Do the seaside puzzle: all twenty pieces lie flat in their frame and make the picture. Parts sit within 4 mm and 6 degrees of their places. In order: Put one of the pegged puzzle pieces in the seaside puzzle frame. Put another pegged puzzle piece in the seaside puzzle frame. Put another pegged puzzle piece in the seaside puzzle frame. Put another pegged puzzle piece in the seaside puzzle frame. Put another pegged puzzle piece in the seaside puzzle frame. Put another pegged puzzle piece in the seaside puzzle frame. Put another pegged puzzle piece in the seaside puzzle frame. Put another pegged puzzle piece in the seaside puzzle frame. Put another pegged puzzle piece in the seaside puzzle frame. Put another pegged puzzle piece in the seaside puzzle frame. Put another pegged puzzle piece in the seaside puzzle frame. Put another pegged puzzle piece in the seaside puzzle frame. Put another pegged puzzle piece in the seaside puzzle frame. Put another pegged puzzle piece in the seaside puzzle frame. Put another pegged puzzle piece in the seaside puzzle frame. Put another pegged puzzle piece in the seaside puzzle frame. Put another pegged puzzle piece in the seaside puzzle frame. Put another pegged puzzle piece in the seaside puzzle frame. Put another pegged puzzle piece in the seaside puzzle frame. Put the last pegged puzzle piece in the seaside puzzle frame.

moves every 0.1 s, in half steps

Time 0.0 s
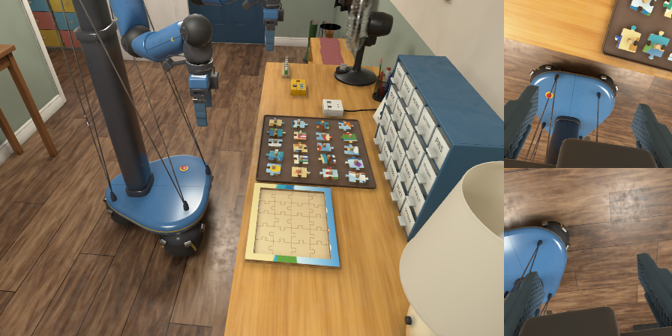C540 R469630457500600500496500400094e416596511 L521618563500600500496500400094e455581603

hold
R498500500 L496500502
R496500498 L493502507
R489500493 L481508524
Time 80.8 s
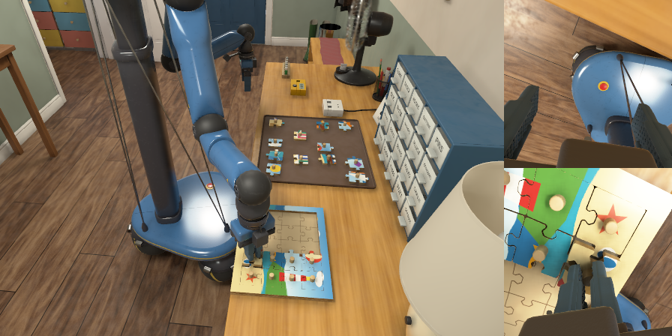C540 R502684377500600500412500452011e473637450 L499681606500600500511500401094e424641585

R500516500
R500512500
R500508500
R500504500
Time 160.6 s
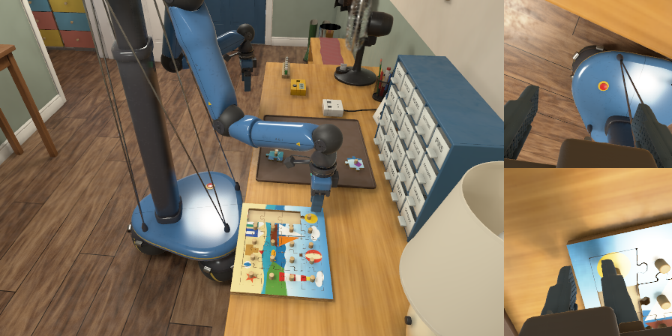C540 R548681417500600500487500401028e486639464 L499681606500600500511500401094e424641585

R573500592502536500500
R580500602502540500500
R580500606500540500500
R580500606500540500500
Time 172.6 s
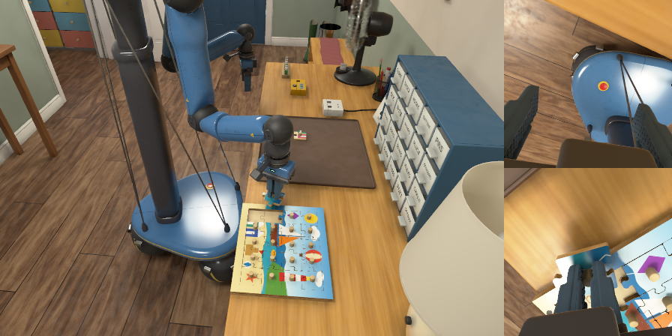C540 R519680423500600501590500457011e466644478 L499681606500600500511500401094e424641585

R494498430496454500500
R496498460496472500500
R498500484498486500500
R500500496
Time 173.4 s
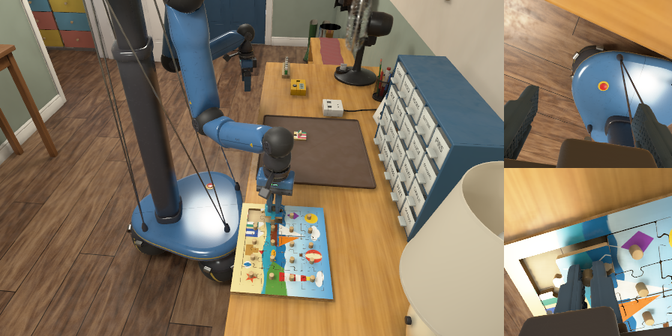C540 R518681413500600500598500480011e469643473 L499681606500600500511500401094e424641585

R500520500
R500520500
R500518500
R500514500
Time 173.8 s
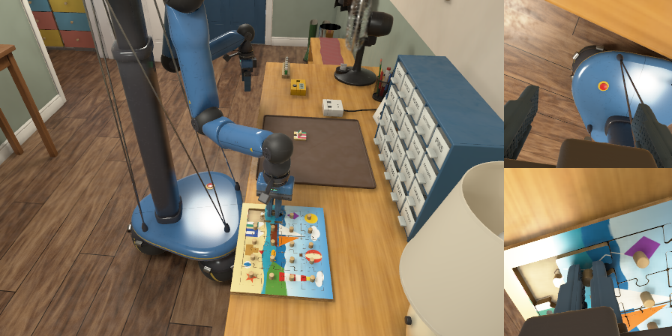C540 R518685413500600500598500479011e469644473 L499681606500600500511500401094e424641585

R500512500
R500508500
R500504500
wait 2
R500500500500500500517
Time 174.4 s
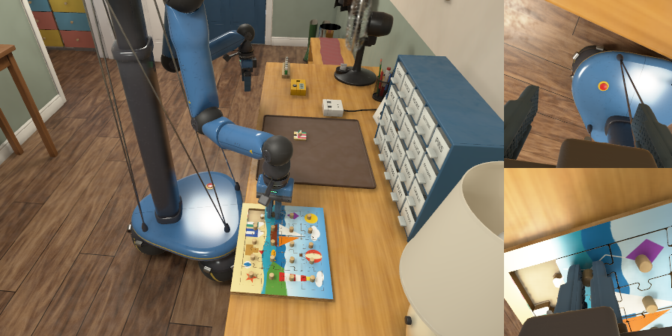C540 R518687413500600500598500479011e468644474 L499681606500600500511500401094e424641585

hold
hold
hold
hold
hold
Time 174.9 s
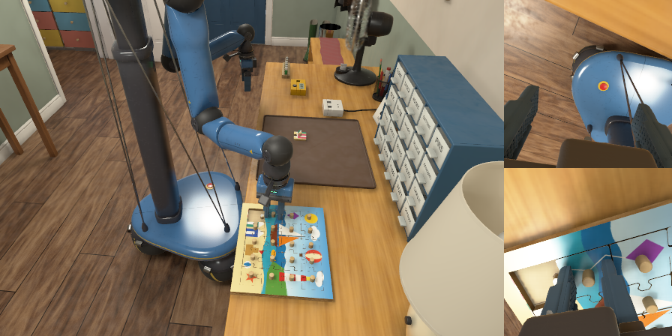C540 R518687413500600500598500479028e468644474 L499681606500600500511500401094e424641585

R500496500
R500488500
R500478504
R504472514
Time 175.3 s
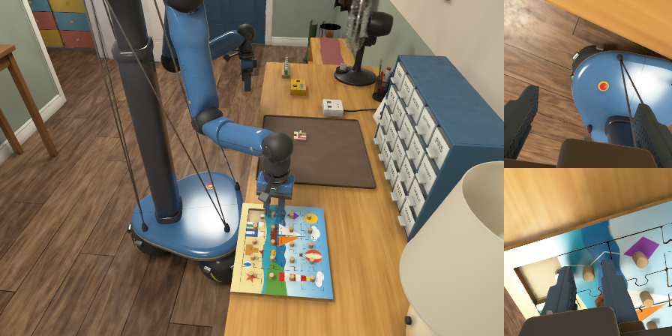C540 R518684414500600500598500479028e469644474 L499681606500600500511500401094e424641585

R510476535
R519490562
R528498587
R534500609
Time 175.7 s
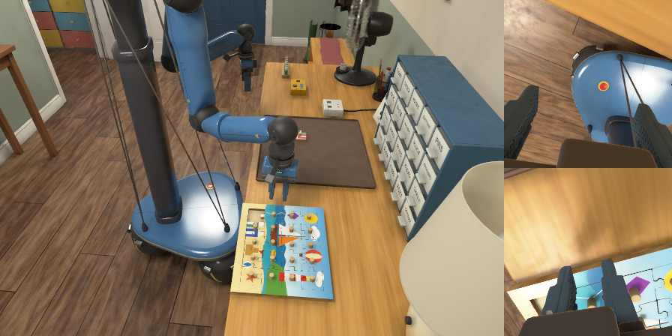C540 R523681429500600499598500479028e466644479 L499681606500600500511500401094e424641585

R538500621
R538500624
R538500626502498500500
R538500624
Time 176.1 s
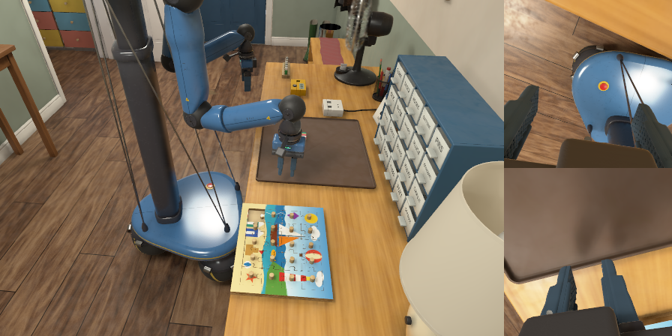C540 R530681453500600499598500480028e460645484 L499681606500600500511500401094e424641585

R538500626
R540500626
R540500626
R540500626
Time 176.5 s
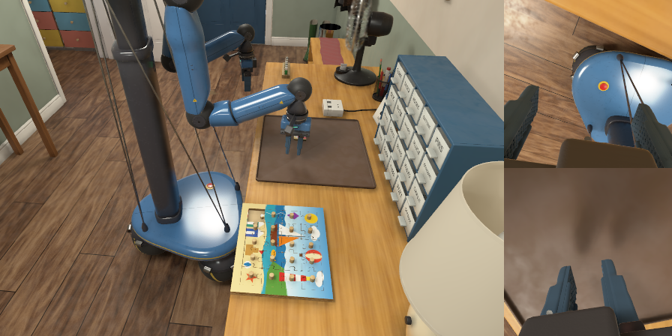C540 R539681481500600499598500480028e462645484 L499681606500600500511500401094e424641585

R540500624
R538500623
R535502611
R530502589
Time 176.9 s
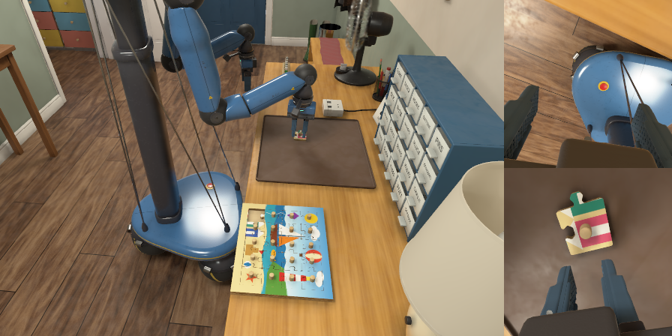C540 R548682509500600499598500480028e473644488 L499681606500600500511500401094e424641585

R521504562
R512506535
R506504513
hold
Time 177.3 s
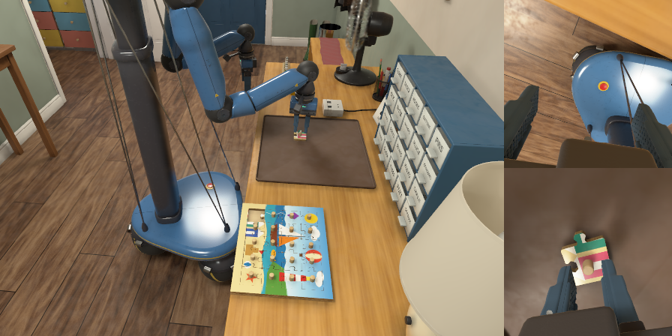C540 R550683516500600499598500480028e477643490 L499681606500600500511500401094e424641585

hold
R500506500
R500514500
R500518500
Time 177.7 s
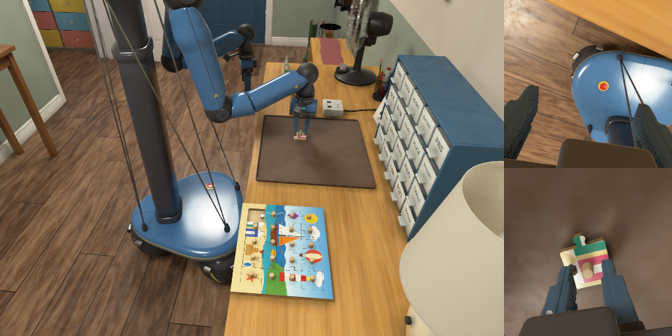C540 R550684516500600500598500480028e476643490 L499681606500600500511500401094e424641585

R500516500
R500512500
R500508500500500500472
hold
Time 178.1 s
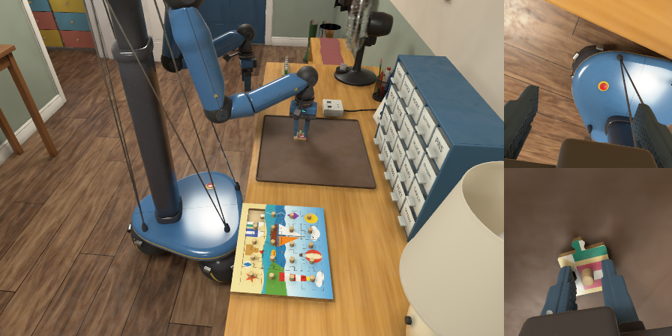C540 R550687516500600500598500480028e476643490 L499681606500600500511500401094e424641585

R498502500
hold
R500500500
hold
R500498500
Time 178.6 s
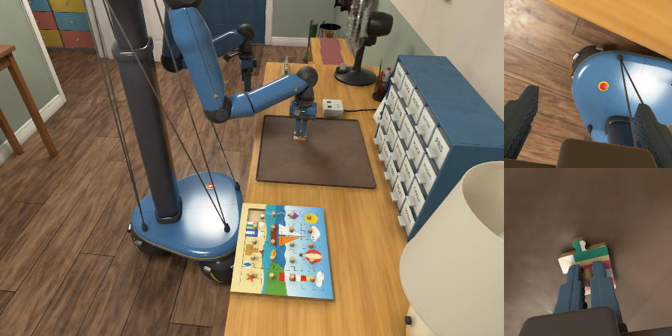C540 R550687516500600500598500480011e476643490 L499681606500600500511500401094e424641585

R500490500
R500482500
R500470498500502498500
R497462490500508500500
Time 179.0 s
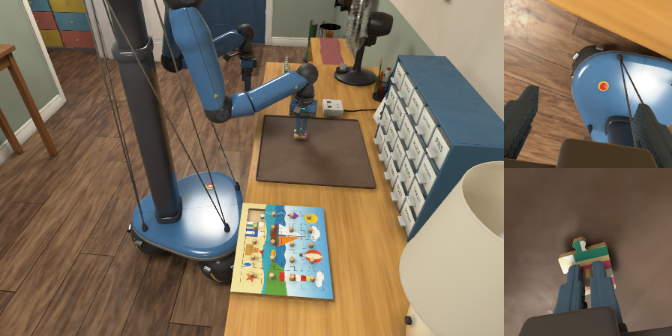C540 R550684516500600500598500480011e476643490 L499681606500600500511500401094e424641585

R487472473500522500500
R479488454500540500500
R470498429500560500500
R462500412500576500500
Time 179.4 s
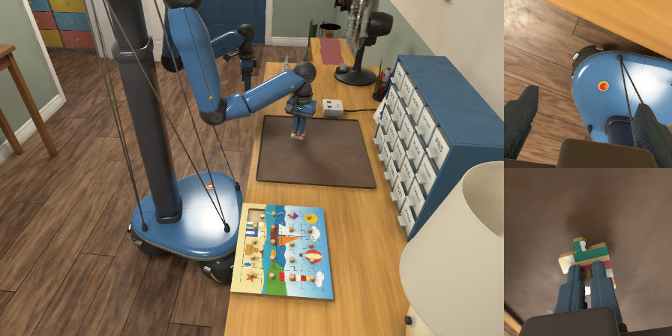C540 R547680508500600500591500458011e471644487 L499681606500600500511500401094e424641585

R457500404500584500500
R455500400500588500500
R456500398498590502500
R456500398498588502500
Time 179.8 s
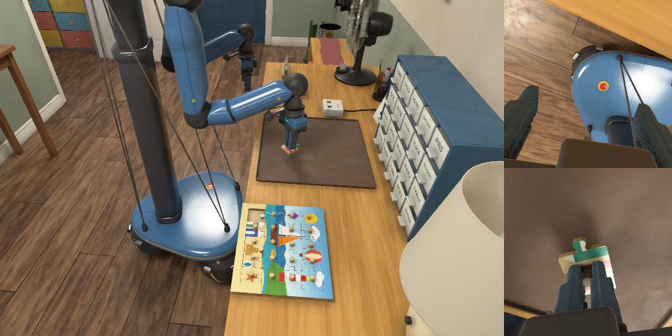C540 R536680484500600501539501408011e460645484 L499681606500600500511500401094e424641585

R456500398498588500500
R456500398498590500500
R456500398498590500500
R456500398498588500500
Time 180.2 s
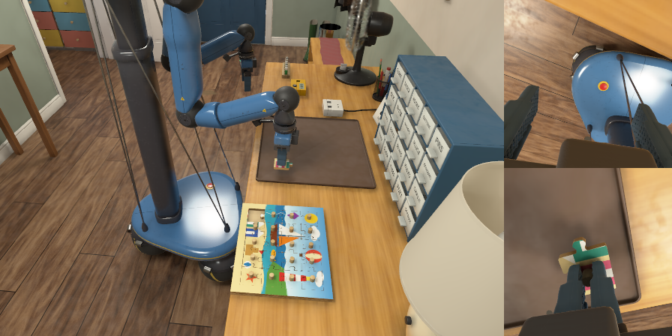C540 R526680462500600501473501404011e454645486 L499681606500600500511500401094e424641585

R456500398498588500500
R456500398498588502500
R456500396498590502500
R456500396498590502500
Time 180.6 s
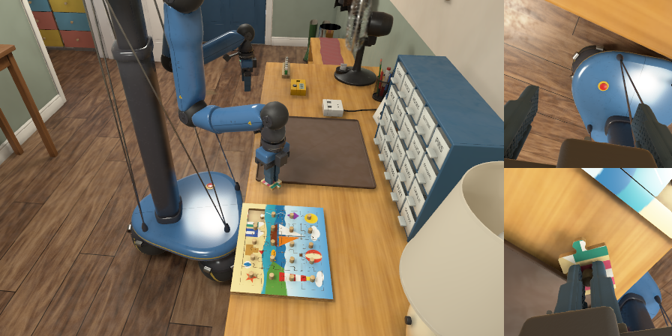C540 R517680440500600501418501442011e457645487 L499681606500600500511500401094e424641585

R458500398498586500500
R459500404498582500500
R465500419498570502500
R475500436498554502500
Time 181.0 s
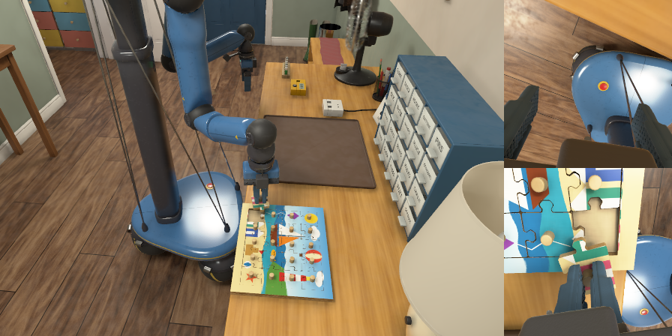C540 R508680420500600501400500499011e462645481 L499681606500600500511500401094e424641585

R485500459498534500500
R492498481498516500500
R497498492500506500500
R500498498500502500500
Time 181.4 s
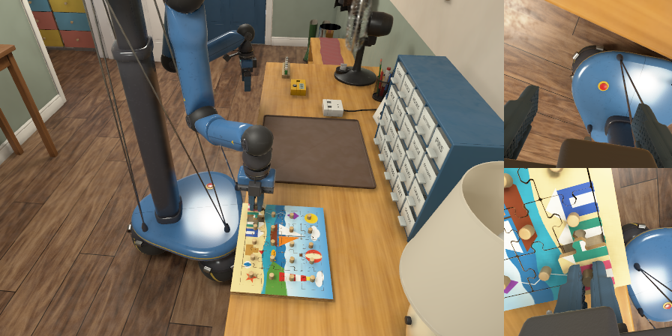C540 R505680414500600500401500516011e464644478 L499681606500600500511500401094e424641585

hold
hold
R500508500
R500516502
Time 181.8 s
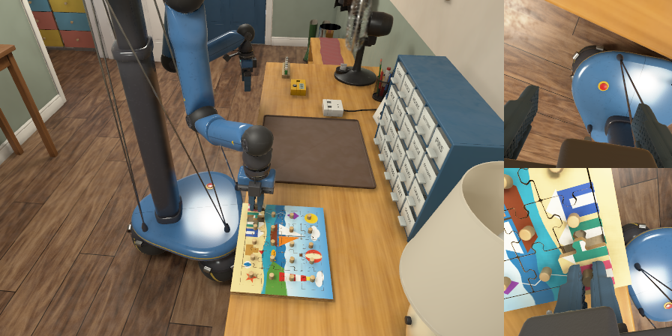C540 R505681414500600500401500517011e464644478 L499681606500600500511500401094e424641585

R500520502
R500520500
R500518500
R500516500
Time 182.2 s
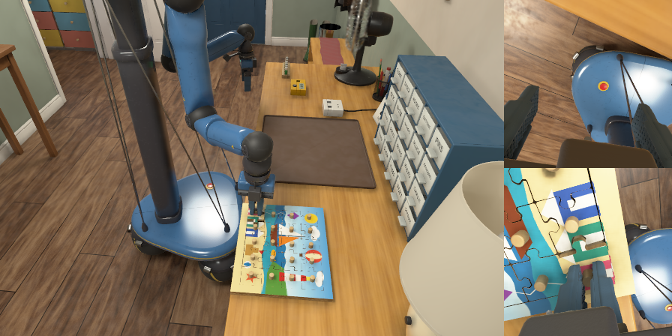C540 R505685414500600500401500517011e463645479 L499681606500600500511500401094e424641585

R500512500
R500508500
R500504500
hold
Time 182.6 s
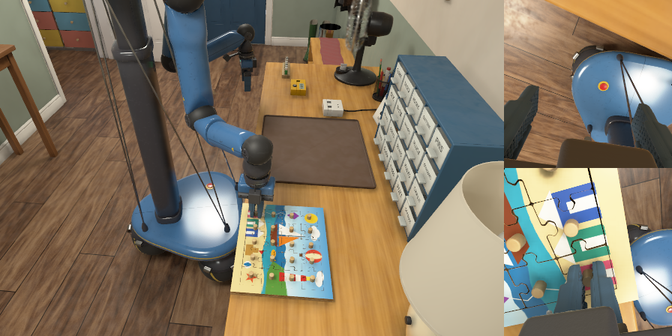C540 R506687414500600500401500516011e463645479 L499681606500600500511500401094e424641585

hold
R500500500500500500517
hold
hold
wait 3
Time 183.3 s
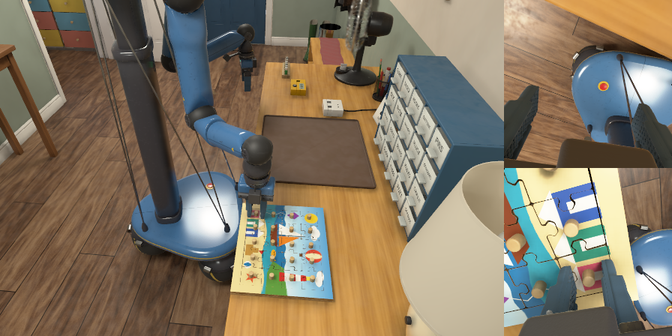C540 R506687414500600500401500516028e463645479 L499681606500600500511500401094e424641585

R500494500
R500486500
R500478500500496500500
R498472498500492500500
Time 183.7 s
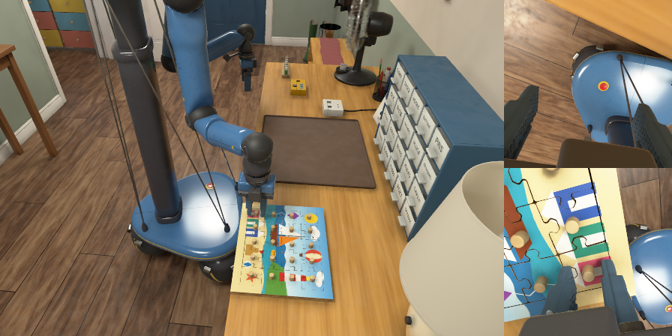C540 R506684414500600500401500515028e463645479 L499681606500600500511500401094e424641585

R495476493500484500540
R492488485500470500540
R489494477498456500540
R485492474496446500540
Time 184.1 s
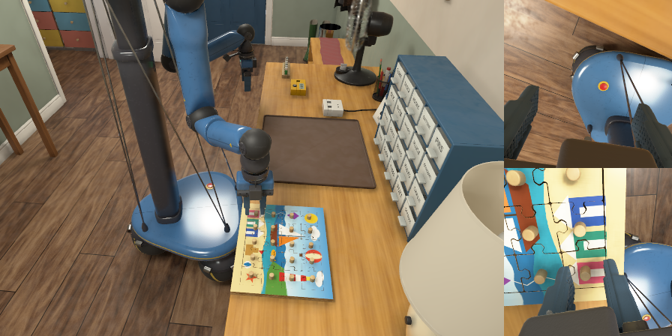C540 R504681411500600499400500493039e464644477 L499681606500600500511500401094e424641585

R483488472494440499540
R484484470490436499540
R484480470486436500526
R484474468484438500500
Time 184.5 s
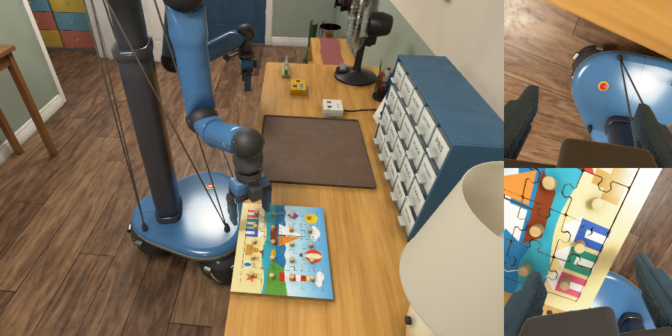C540 R500678404503600493414499448094e464644476 L499681606500600500511500401094e424641585

R484472468482438502500
R486468467478438504500
R484468468477438507500
R484468468477438507500
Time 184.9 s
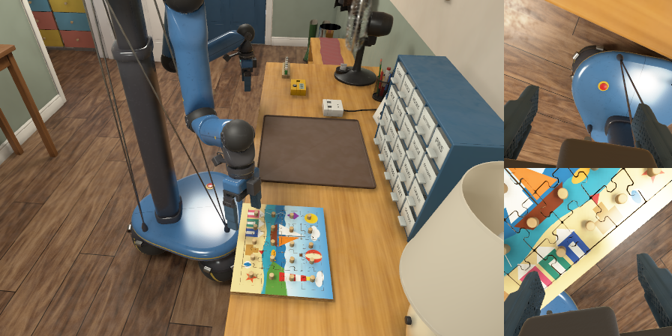C540 R498672398506598481443488419093e463644476 L499681606500600500511500401094e424641585

R484472470479440510500
R484476470481442512500
R487482471485448512500
R489488477487458512500
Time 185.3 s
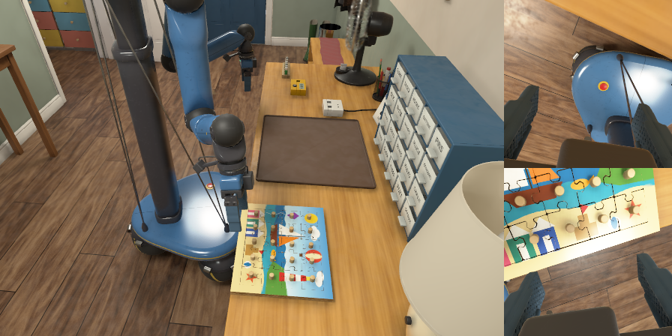C540 R494665390511595470490471405093e463644476 L499681606500600500511500401094e424641585

R492492485491470509500
R495496493496484504500
R500498496498494502500
hold
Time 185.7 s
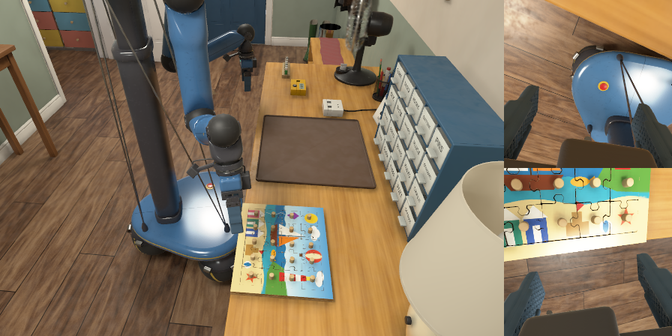C540 R493665388511594468505467406093e463644475 L499681606500600500511500401094e424641585

hold
hold
hold
hold
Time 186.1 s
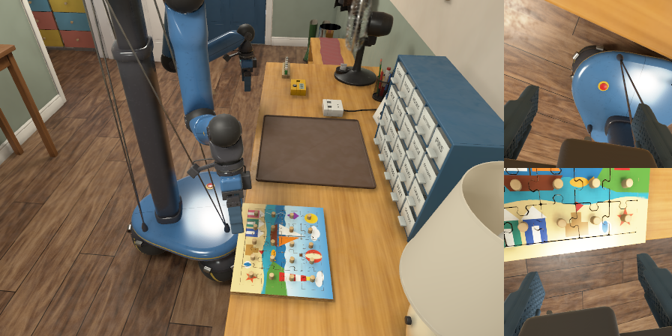C540 R493665388511594467505467406093e463644475 L499681606500600500511500401094e424641585

hold
hold
hold
hold
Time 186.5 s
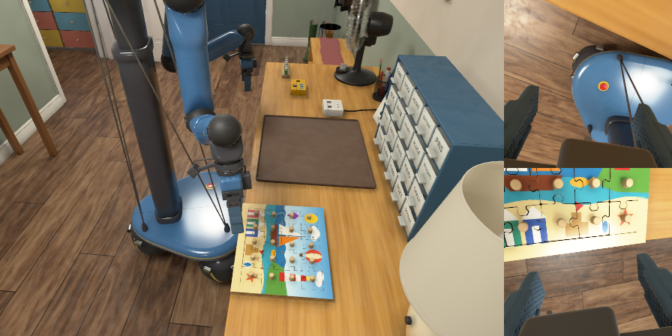C540 R493665388511594467505467406093e463644475 L499681606500600500511500401094e424641585

done
